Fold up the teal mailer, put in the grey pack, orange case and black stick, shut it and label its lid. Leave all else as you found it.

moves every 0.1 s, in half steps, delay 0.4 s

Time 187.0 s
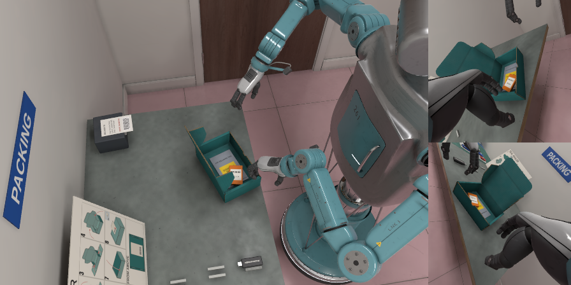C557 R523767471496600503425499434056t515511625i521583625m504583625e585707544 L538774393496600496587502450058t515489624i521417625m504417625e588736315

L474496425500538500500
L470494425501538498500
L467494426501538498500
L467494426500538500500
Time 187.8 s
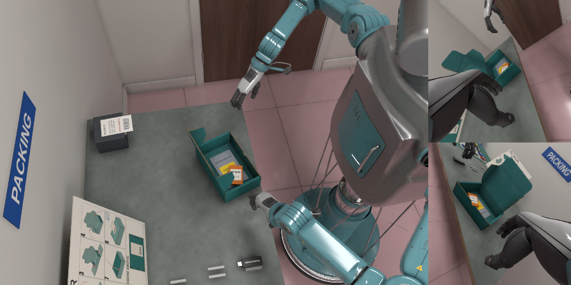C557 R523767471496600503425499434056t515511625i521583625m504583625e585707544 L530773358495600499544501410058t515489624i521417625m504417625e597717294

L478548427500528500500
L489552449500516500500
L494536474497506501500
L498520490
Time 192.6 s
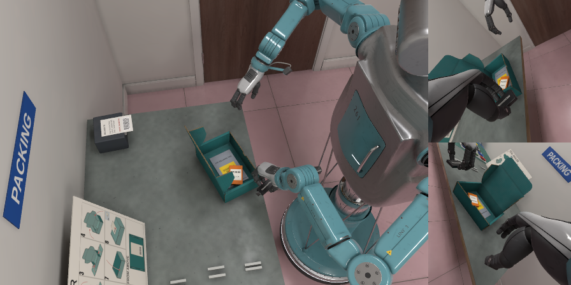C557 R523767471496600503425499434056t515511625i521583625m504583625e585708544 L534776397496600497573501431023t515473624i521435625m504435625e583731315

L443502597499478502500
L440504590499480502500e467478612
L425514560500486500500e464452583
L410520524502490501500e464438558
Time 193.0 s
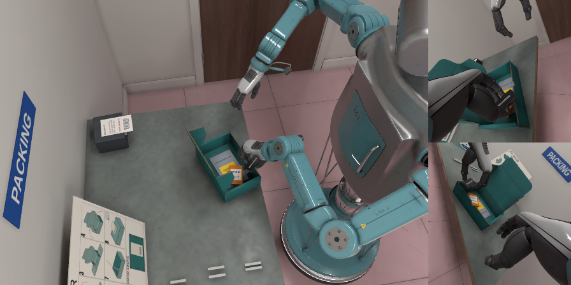C557 R523767471496600503425499434056t515511625i521583625m504583625e585708544 L523776418497600497583501445023t515473624i521435625m504435625e572734338

L423516500e475450534
L450510491e486474517
L477504492
L491502495499500502500
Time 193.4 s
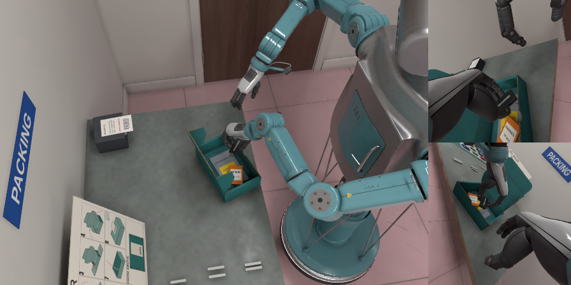C557 R523767471495600503425499434056t515511625i521583625m504583625e585707544 L508779432498600496589500455023t515473624i521435625m504435625e565726357

hold
hold
L499526497
L499552497
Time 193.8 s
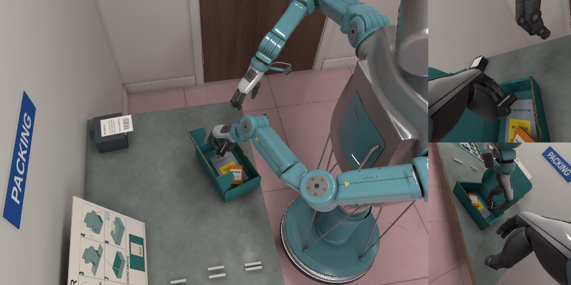C557 R523768471496600503425499434056t515511625i521583625m504583625e585707544 L502780431497600496589501455023t515473624i521435625m504435625e563722360

L500564500
L502560501
L502548501
L500534500t501491498i500506499
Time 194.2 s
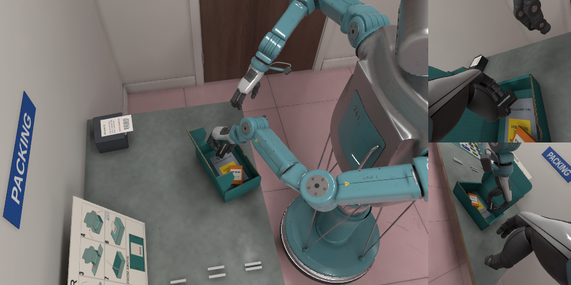C557 R523767471496600503425499434056t515511625i521583625m504583625e585707544 L501787430497600496589501455023t515473624i521435625m504435625e565725361

L500516500t500497500i500502500m500501500
Lt500501500i500499500m500499500
Lt500501500m500499500
Lt500501500i500498500m500498500
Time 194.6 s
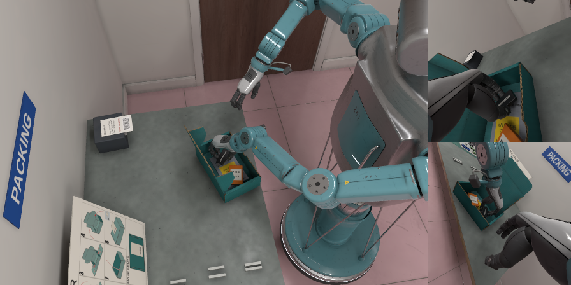C557 R523767471496600503425499434056t515511625i521583625m504583625e585707544 L502796430497600496589501455024t515473624i521435625m504435625e567729365

Lt500502500i500498500m500497500
Lt500505500i500494500m500493500
Lt500506500i500493500m500493500
Lt500504500
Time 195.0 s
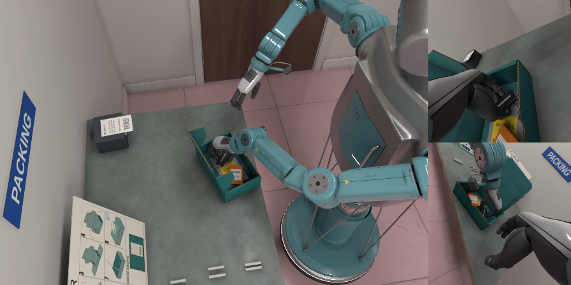C557 R523767471496600503425499434056t515511625i521583625m504583625e585707544 L502796430497600496589501455027t515476624i521433625m504433625e568729365

hold
Li500499500
hold
hold
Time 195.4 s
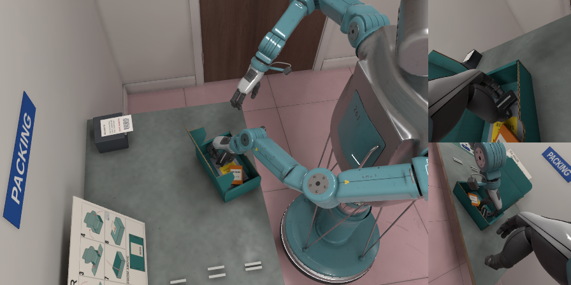C557 R523767471496600503425499434056t515511625i521583625m504583625e585707544 L502796430497600496589501455041t515481624i521426626m504425626e568729365

hold
R476476473497504496500i500499500m500499500 L500464500
R451450447494510494500i500500499m500499500 L502426501t500502500i500498500m500498500e480468473
R441438432492510494500t500505500i500497500m500499500 L511412506e477464472
R443440433493510492500t500502500i500498500m500498500 L529420513i500498500e483472477
R445438434493510492500t500504500i500497501 L558436527501498498500t500506500i500494500m500494500e491486484
R444438436492510494500t500501500i500499500m500498500 L579452526503494499500t500502500i500498500m500498500e499498486
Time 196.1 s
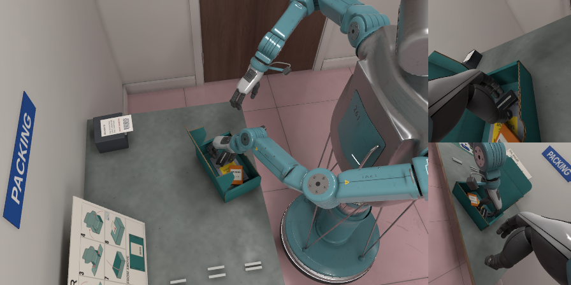C557 R520764468497600502423499436056t515511625i521582625m504583625e580716539 L502791431496600496589501455041t515481624i521425626m504425626e566726362

R444440436492510494500t500503500i500498500 L574474492507484499500t500505500i500495500m500495500
R444440436492512494500t500501500i500499500m500498500 L557490449513472500500
R443440433492512494500 L546500423517466498500
R443440433492510494500m500499500 L540502417517466498500
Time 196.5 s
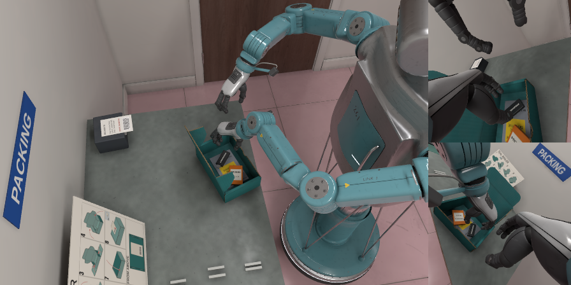C557 R506750452504600496418501442050t515515625i521579626m504580625e563726524 L513774435497600497590502457051t515486624i521420626m504420626e563723357

R441448432494508494500i500499500m500499500 L539502419517466498500e534528420
R439460428496508495500 L539502419517466498500e538524425
R437480423496506498500 L537502418516466500500e543524428
R439498424 L537504418516464500500e549524431
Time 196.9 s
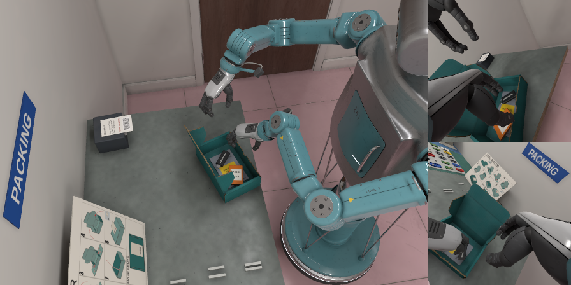C557 R494737437509599490414503449048t515516625i521579626m504579625e548723506 L524773422496600507598505479057t515489625i521417626m504417626e569730342

R453508443497502501500 L539504419517464498500e554520434
R472508467 L536502420517466498500t500502500i500498500m500498500e557516435
R489504487 L529500425514466499500t500503500e555512443
L515500433516466500500e547508455
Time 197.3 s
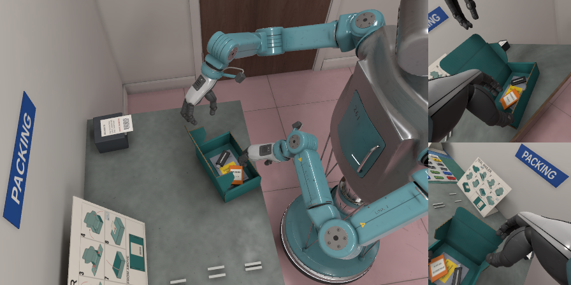C557 R482732421512598487412504452047t515516625i521578626m504578625e539717488 L532773405493598519600507505057t515489624i521417626m504417626e578735326

R498502499 L490498451516466500500t500507500i500494500m500494500
L461496470516466500500t500503500i500497500m500497500
L435500499514470499500t501507500i500493500m500493500
L424508523510478498500t501510500i500489500m500490500
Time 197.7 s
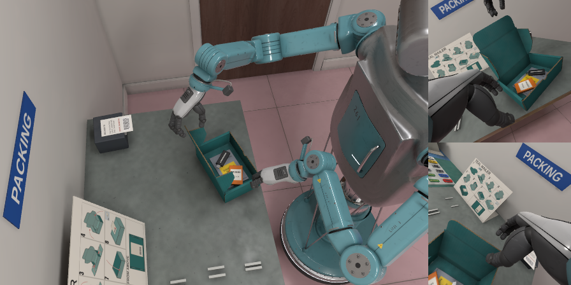C557 R478732416512598486412504453047t515516625i521578626m504578625e537716483 L538773391488595527596504528060t515491625i521416626m504415626e590738314

L440512531504488500500t500511500i500489500m500489500e466504547
L465512527
L485508515
hold
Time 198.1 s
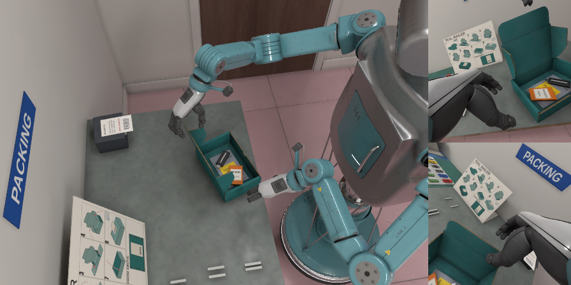C557 R478733416511598486412503453047t515516625i521578626m504578625e537716483 L526773388481592535586499550078t515500625i521406626m504407626e588740318

L500500500
hold
hold
hold
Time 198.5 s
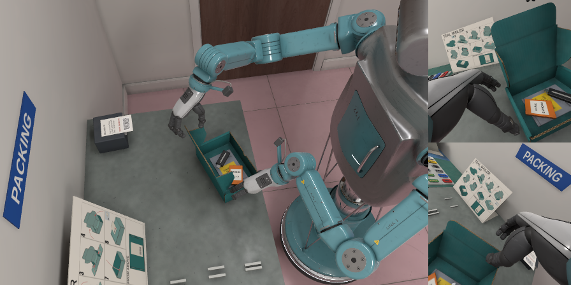C557 R478733416511598486412503453047t515516625i521578626m504578625e537716483 L521775391480591535585499552092t515507625i521400626m504400626e585740322

R499500502
R498498504
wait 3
R503524495t500505500i500495500m500495500 L492520514
R505544491t500506499i500496499m500498499 L486540526
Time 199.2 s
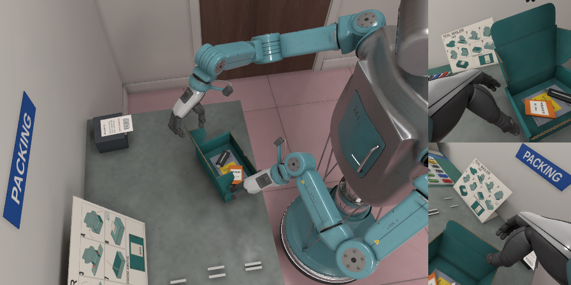C557 R478732417511598486412503453047t515516625i521578626m504578625e537716483 L521775391480591535585499552092t515507625i521400626m504400626e585740322

R504544493t500502500i500498500m500498500 L490546522
R503532495t500504500i500495500m500494500 L496540507
R503526495t500509500i500490500m500489500 L500534500
R503522495t500506499i500496499m500499499 L500526500
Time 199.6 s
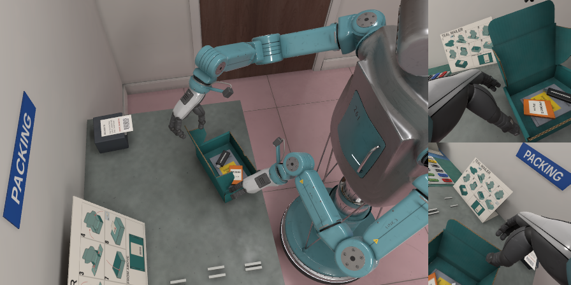C557 R478737416511598486412504453040t515519624i521574625m504575625e538718483 L520779394480592535585499552092t515507625i521400626m504400626e585742325

R501514498t501514497i500492498m500497499 L502524501t500496501i499501500
Rt500502500i500497500m500496500 Lt499491502i499504501m501502500
Rt499500501i500498501m500497501 Lt499487503i499507502m501504500
Rt499499501i500499501m500496500
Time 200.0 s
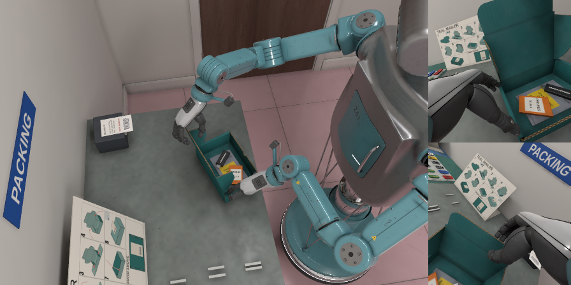C557 R479743415511598486412503453026t515526624i521567625m504568625e540722483 L519784395479591536586499552093t516508624i522400626m504400626e586743327

Rt500502500i500497500m500496500 Li499507501m500502500
Rt500503500i500495500m500495500
Rt500503500m500496500
Rt500503500i500496500m500495500 Lt499489502
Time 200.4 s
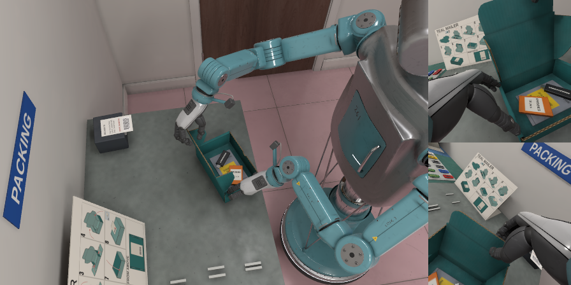C557 R479743415511598486412503453020t515530624i521564625m504565625e540722483 L519784395479591536586499552090t516507625i522400626m504403626e586744327

Rt500503500i500495500m500495500 Lt499491502i499506501
Rt500503500i500495500m500495500 Lt499492501i499505501m500499500
Rt500503500i500495500m500495500 Lt499493501i499504501
Rt500503500i500495500m500495500
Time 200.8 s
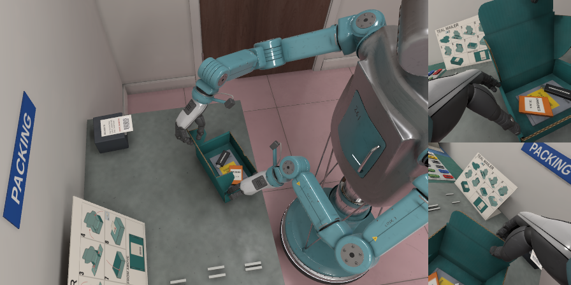C557 R479743415511598486412503453011t515533624i521559625m504559625e540722483 L519784395479591536586499552090t517507625i522400626m504404626e586744327

Rt500503500i500496500m500496500 Lt499494501i499503501m500499500
Rt500501500i500498499m500499500 Lt499495501i499502500m500498500
Rt501511496i499492496m500497498 Lt499496501
Rt502520492i499487494m500494496 Li499501500
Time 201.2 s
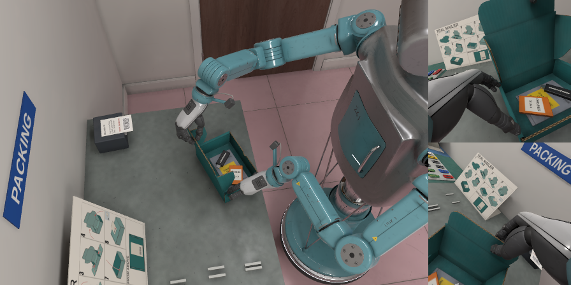C557 R479743415511598486412503453001t516537624i521553626m504553625e540722483 L519784395480591536586499552091t516508624i522400626m504403626e586744326

Rt503524489i499484492m500493495 Lt499496501
Rm501493496 Lt499497501m500499500
Ri499484493m501492496
Rt503523490 Lt499496501
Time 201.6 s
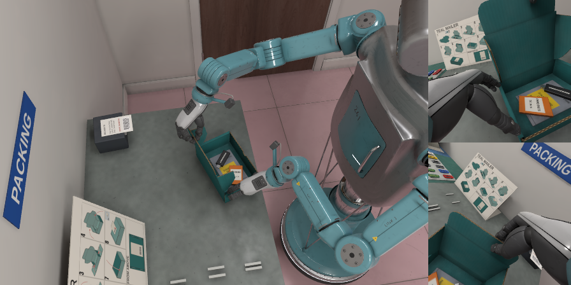C557 R479743415511598486412503453000t516538624i521551625m504552625e540722483 L519784395479591536586499552092t516508624i522400625m504401626e586744326

R496502503496500507500 Lt499491502i499504501m500502500
R500508500489500521500 Lt499487502i499507501m500503500
R504510502484500530500 Lt499486502m500503500
R508512502483500532500 Lt499487502
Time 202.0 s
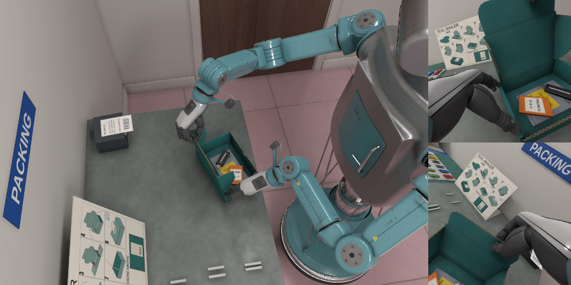C557 R479744415511598486412503453000t516539623i524551625m504551625e540722484 L519784395479591536586499552093t517508624i522400626m504401626e586744326

R506516501485498533500 Lt499490502i499506501
R506518501483498532500 Lt499492501i499504501m500499500
R506518501483498532500i494483492 Lt499494501i499503501m500498500
R506520501483500532500 Lt499495501
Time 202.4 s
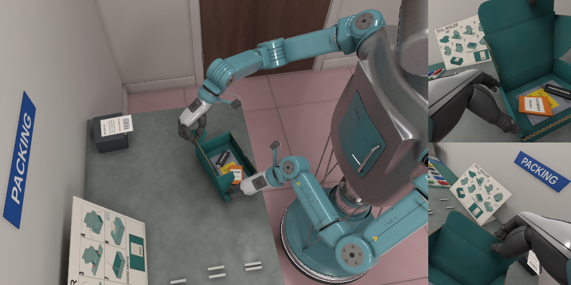C557 R479744415492597476413482454000t517539624i526550625m504551624e545729491 L519784395480591536586498552091t516507624i522400625m504404626e586744326

R505524503482500533500 Lt499496501i499502501m500498500
R504526505482500533500
R503528506483500532500 Lt498497501i499501500
R502530505483500532500 Lt498496501
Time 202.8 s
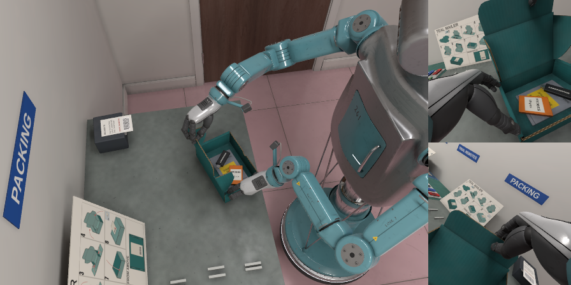C557 R480744415470588464421456458000t516540623i520552626m504552625e554738497 L519784395480591536586499552092t517508624i522400626m504402626e586744326

R502532505483500532500 Lt498494501i499502500m500501500
R504536505483500532500t503520491i501481491 Lt499491502i499504501m500502500
R504542505484502530500 Lt499490502i499505501
R504552505488502523500 Lt499492502i499504501
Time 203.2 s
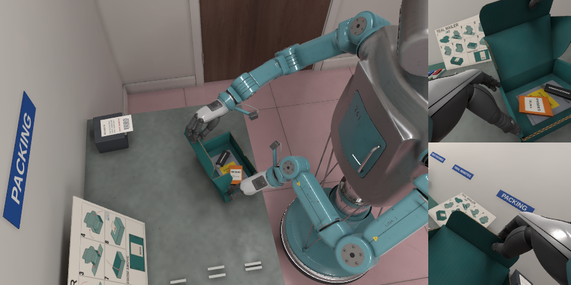C557 R481745415450573453435433465000t515540623i518553626m504552625e565747500 L519784395479591536586499552092t517508624i522401626m504401626e586744326

R503550504494500515500 Lt499493501m500499500
R502534501 Lt498494501i499503501
hold
hold
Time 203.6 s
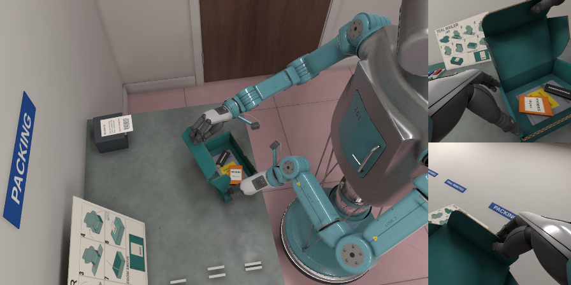C557 R482750416436554446451417474000t516541623i521552626m504553625e577757495 L519784395480591536586499552091t517507625i522400626m504403626e586744326

hold
R496502500507500483500t501511496i499491496m500495498
R494490499513500471500t500501500i500499500m500499500
R495482502519500465500t500499500i500501500m500501500e441450543
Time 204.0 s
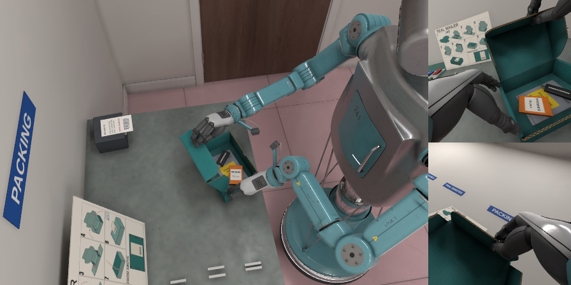C557 R482752416434551445455414475000t516539623i521551625m504552625e579758494 L519784395480591536586499552092t516508624i522401626m504402626e586744326

R496480503519500465500t500501500e438444539
R509472509516500470500t500500499i500501500m500501500e451448537
R522466519514500474500i500500499e465454536
R529452527512500477500t500494500i500507500m500507500e471454537
